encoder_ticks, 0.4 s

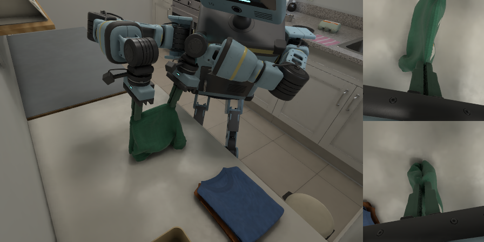R joints 144 52 -102 102 -82 96 95, 520 -313 182, 6 -12 -99, -74 -67 3, 7. L joints 123 -13 -75 83 -104 89 -132, 429 -213 183, 23 -29 -93, -74 -68 3, 4. Torso joints 364. Base. Camera 1040 -120 626, -76 -7 -65, -14 99 6
3684,2644,887,3207,1116,3145,3133,7,3444,1896,1199,2995,860,3062,547,4,364,0,0,2048

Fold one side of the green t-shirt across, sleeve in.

3674,2650,877,3215,1107,3124,3135,6,3432,1900,1183,3007,845,3050,555,4,364,0,0,2048
